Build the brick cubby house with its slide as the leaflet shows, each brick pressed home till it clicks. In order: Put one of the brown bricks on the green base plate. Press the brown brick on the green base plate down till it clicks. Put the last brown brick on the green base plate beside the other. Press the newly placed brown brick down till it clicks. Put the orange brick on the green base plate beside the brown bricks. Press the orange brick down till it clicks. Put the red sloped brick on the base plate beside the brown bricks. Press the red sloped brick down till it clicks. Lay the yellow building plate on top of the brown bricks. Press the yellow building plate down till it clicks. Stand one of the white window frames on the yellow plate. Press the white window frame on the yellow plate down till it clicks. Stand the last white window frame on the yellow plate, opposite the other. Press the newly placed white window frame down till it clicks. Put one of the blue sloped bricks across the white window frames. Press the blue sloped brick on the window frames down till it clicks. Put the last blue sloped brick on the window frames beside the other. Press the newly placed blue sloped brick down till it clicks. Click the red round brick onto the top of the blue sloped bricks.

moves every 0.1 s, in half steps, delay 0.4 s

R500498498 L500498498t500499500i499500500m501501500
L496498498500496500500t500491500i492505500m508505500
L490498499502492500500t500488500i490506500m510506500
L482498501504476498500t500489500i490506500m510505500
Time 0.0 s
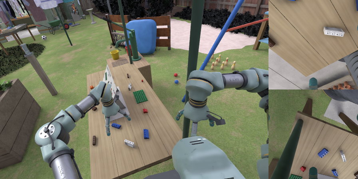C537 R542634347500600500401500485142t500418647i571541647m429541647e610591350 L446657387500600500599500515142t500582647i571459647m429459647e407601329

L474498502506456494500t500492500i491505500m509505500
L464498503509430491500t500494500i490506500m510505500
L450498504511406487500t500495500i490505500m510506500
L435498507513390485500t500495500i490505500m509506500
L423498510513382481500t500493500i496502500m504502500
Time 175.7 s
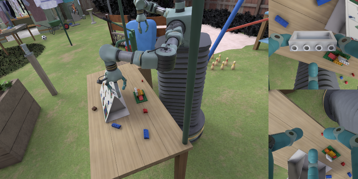C537 R506596603500600500545500411039t500472646i524514646m476514646e538559662 L456623420500600500407500535065t500543646i537477647m470482645e523573396

L552562648503522499500
L556578639503522499500
L561592630503522499500
L562600622502522501500
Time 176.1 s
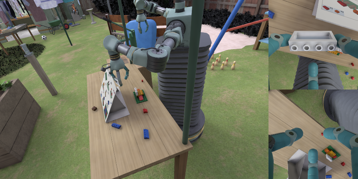C537 R506596603500600500545500411039t500472646i524514646m476514646e538559662 L460622445499600499411500546065t500543646i537477647m470482645e515575400

L566608613500522500500
L568614605500522500500
L570620597502522501500
L570624590502522501500
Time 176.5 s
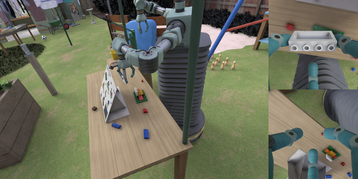C537 R506596603500600500545500411039t500472646i524514646m476514646e537559662 L467633465500600499417500556065t500543646i537477647m470482645e506578405

L571628584502522501500e454584565
L570628577500522500500
L564620565500520500500
L557606553500516500500
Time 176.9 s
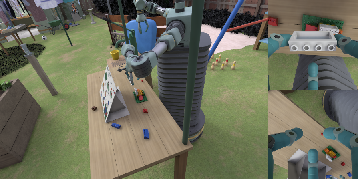C537 R506596603500600500545500411039t500472646i524514646m476514646e537559662 L477651481500600499424500565065t500543646i537477647m470482645e496587413

L544580538502512501500
L531556523502508501500
L518532513
Li496507499
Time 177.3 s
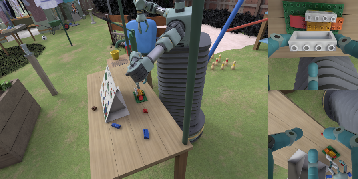C537 R506596603500600500545500411039t500472646i524514646m476514646e537559662 L487670492500600499432500573065t500543646i537477647m470482645e490600422

L505504503500502500500
hold
hold
hold
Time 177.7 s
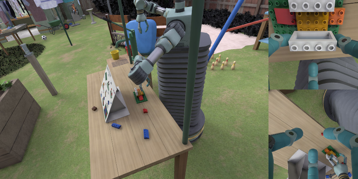C537 R506596603500600500545500411039t500472646i524514646m476514646e537559662 L491679496499600500435500576065t500543646i537477647m470482645e489608427

hold
hold
L501498498
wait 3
L501502498500498500500
L502508496500496500500
L502514496
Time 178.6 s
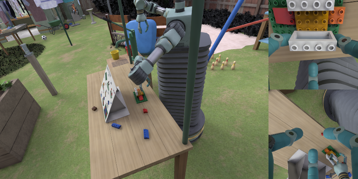C537 R506596603500600500545500411039t500472646i524514646m476514646e537559662 L491680496499600500435500576065t500543646i538478647m470482645e489608428

L504518497500496500500
L503520499
L503522499
L502518501
L502514501
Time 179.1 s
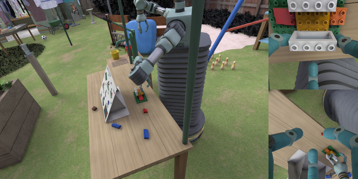C537 R506596603500600500545500411039t500472646i524514646m476514646e537559662 L491681496500600500435500576065t500543646i538478647m470482645e490609427

L502508501
L503506499
L503504499
L503504499
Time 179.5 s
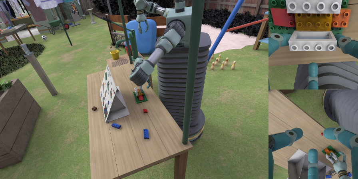C537 R506596603500600500545500411039t500472646i524514646m476514646e537559662 L491684496500600500434500575065t500543646i538478647m470482645e491611427

hold
hold
hold
Lt500496500i496505499
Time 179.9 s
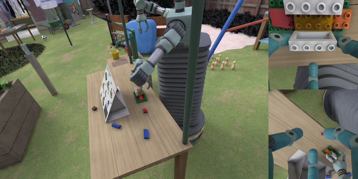C537 R506596603500600500545500411039t500472646i524514646m476514646e537559662 L491686496500600500434500575065t500543646i538478647m470482645e491611428

Lt500499500i499502500
Lt500501500i501500500m499500500
Lt500502500i502499500m498499500
Lt500503500i503498500m496498500
Lt500504500i504498500m496497500
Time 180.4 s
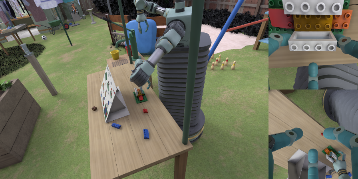C537 R506596603500600500545500411039t500472646i524514646m476514646e537559662 L491686496499600500434500575066t500543646i538478647m470482645e491612428

Lt500505500m491495501
L502496501t500503500m491495501
hold
hold
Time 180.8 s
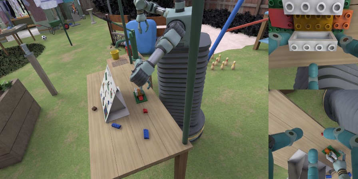C537 R506596603500600500545500411039t500472646i524514646m476514646e537559662 L491687496500600500434500575071t500546646i541476647m467481645e491612428

L502494501
L502482501
L503468499
L503456499
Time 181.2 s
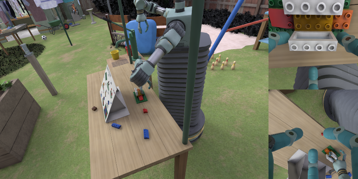C537 R506596603500600500545500411039t500472646i524514646m476514646e537559662 L491686496500600500434500575082t500549646i543475647m459476646e491612428

L504450500
L504454500
L504462502
hold
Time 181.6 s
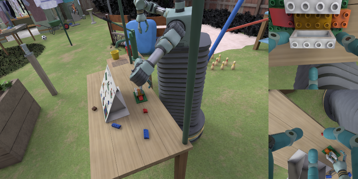C537 R506596603500600500545500411039t500472646i524514646m476514646e537559662 L491684496500600500434500575083t500549646i543475647m458476646e491611428

L502486501501500498500
hold
hold
hold
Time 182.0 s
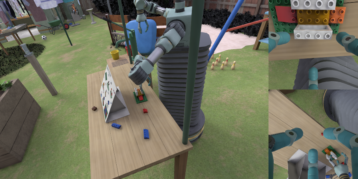C537 R506596603500600500545500411039t500472646i524514646m476514646e537559662 L492678496499600500434500575083t500549646i543475647m458476646e490608427

hold
L501498498t500491500i493504500m507504500
L499498497t500488500i490506500m510506500
L496498498t500488500i490506500m510506500
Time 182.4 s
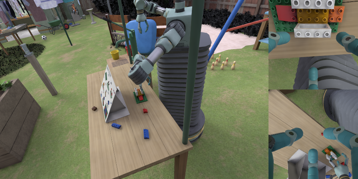C537 R506596603500600500545500411039t500472646i524514646m476514646e537559662 L492677496500600500434500575083t500549646i543475647m458476646e489607427

L495498497t500488500i490506500m510506500
L495498497t500489500i489506500m510506500
L495498497t500499500i498501500m502501500
L496496498t500499500i498501500m502501500
L496496498t500499500i499501500
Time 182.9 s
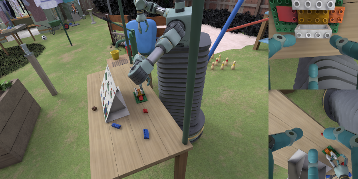C537 R506596603500600500545500411039t500472646i524514646m476514646e537559662 L491677496500600500434500575060t500537647i534480647m467481646e489607426

Li497502500m502501500
L498498499
L500504500t500499500
L500508500499500502500t500499500i499501500m501501500
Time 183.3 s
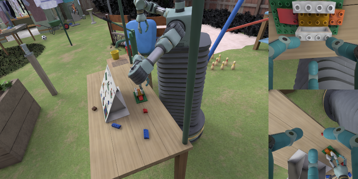C537 R506596603500600500545500411039t500472646i524514646m476514646e537559662 L490677495500600500434500575047t500531647i528484647m473484646e490606426

L503514499t500499500i499501500m502501500
L503516499i498501500m501501500
L503516499i499500500
L503518499
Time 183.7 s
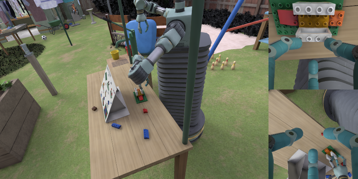C537 R506596603500600500545500411039t500472646i524514646m476514646e537559662 L490677495500600500434500575043t500529647i525485647m474485646e490606426

L503522499
L503522499m501500500
hold
hold
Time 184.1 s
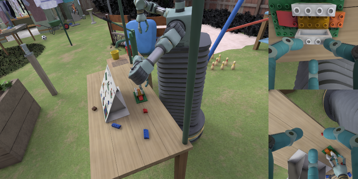C537 R507596603500600500545500411039t500472646i524514646m476514646e537559662 L490679495499600500434500575039t500528646i523486646m475486646e490607426

Lt500501501
Li500502501
hold
hold
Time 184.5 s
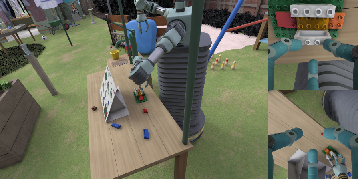C537 R507596603500600500545500411039t500472646i524514646m476514646e537559662 L489679495498600500434499575039t500526645i523485645m476486646e490608426

L504516495
L504512497
L504508497
L503504499
L503500499
L503496499
L502492501
L502488501m501501500
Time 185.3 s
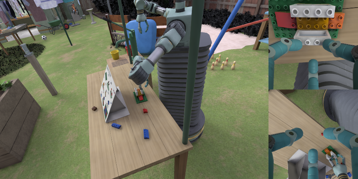C537 R506596603500600500545500411039t500472646i524514646m476514646e537559662 L489679495499600500434499575039t500526645i523484645m476486646e490608427

L502482501
L503480499i501500500m499500500
L503484499
Lm499499500
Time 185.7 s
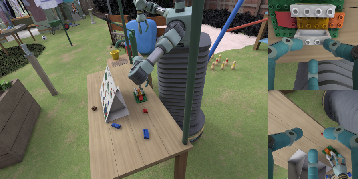C537 R506596603500600500545500411039t500472646i524514646m476514646e537559662 L489679495500600500434500575038t500527646i523486646m476486646e490608427

hold
hold
hold
L497486501t500509500i507495500m493496500
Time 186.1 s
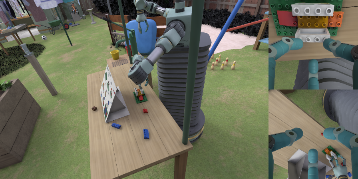C537 R506596603500600500545500411039t500472646i524514646m476514646e537559662 L489677495500600500434500575039t500527646i524486646m476486646e489607426

L489476499t500518500i515491500m485492500
L470466488500502500500t500523500i520488500m480489500
L452464466500504500500m485491500
L450474423500506500500
L460488382500508500500
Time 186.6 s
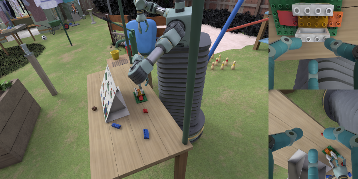C537 R506596603500600500545500411039t500472646i524514646m476514646e537559662 L489676495500600500434500575048t500532647i528484646m473484646e489606426

L480504349500508500500
L497512335502508501500
L512516329500510500500
L518518330500510500500
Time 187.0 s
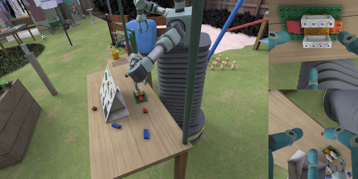C537 R506596603500600500545500411039t500472646i524514646m476514646e537559662 L483672490500600500435500576087t500552647i545474646m456474647e490601423

L522520329500510500500
L527520329500508500500
L530520331499508502500
L531520329499508502500
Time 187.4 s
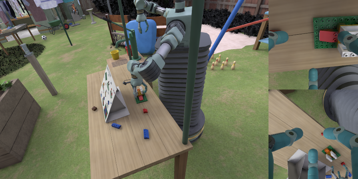C537 R506596603500600500545500411039t500472646i524514646m476514646e537559662 L481673466500600500439500579088t500552647i545474646m455474647e506591407

L533520330499510502500
L533522330499510502500e559452483
L530520331499510502500e550464488
L529520335499508502500e539474492
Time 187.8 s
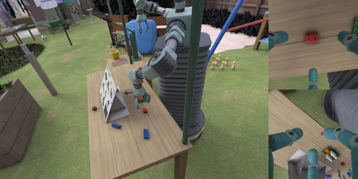C537 R506596603500600500545500411039t500472646i524514646m476514646e537559662 L485677440500600500443500582089t500552647i545474646m455474647e522580397

L523518347499508502500e529486494
L521514366e510494498
L513510398500506500500e503502499
L509506429
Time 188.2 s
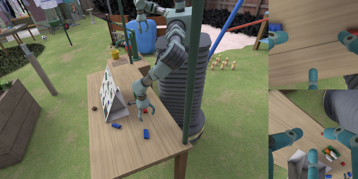C537 R506596603500600500545500411039t500472646i524514646m476514646e537559662 L489681415500600500447500585089t500552647i545474646m455474647e532571394

L505502460
L504500482497502501500
hold
hold
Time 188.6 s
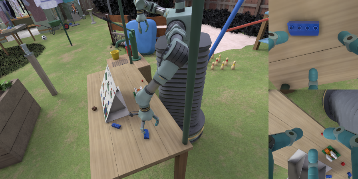C537 R506596603500600500545500411039t500472646i524514646m476514646e537559662 L492684395500600501449499586089t500552647i545474646m455474647e536569393

hold
L502496501500500500500
hold
hold
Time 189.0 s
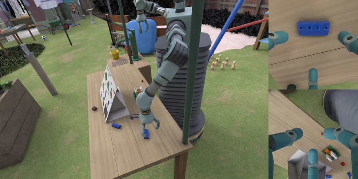C537 R506596603500600500545500411039t500472646i524514646m476514646e538559662 L492684391500600500450500587089t500552647i545474646m455474647e536569393

hold
L502508501
L501520503
L501536503
L502546501500498500500
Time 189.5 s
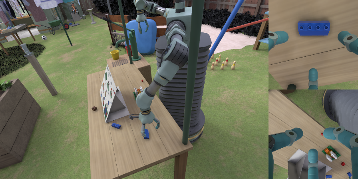C537 R506596603500600500545500411039t500472646i524514646m476514646e537559662 L492684391500600500451500587089t500552647i545474646m455474647e536569393

L504550502
L504548502
L504538502
L502528501
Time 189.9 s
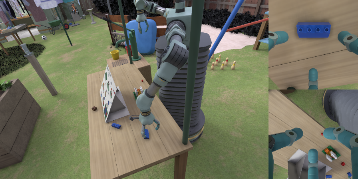C537 R506596603500600500545500411039t500472646i524514646m476514646e537559662 L492687391500600500450500587089t500552647i545474646m455474647e534571393

L502516501
L502508501
hold
hold
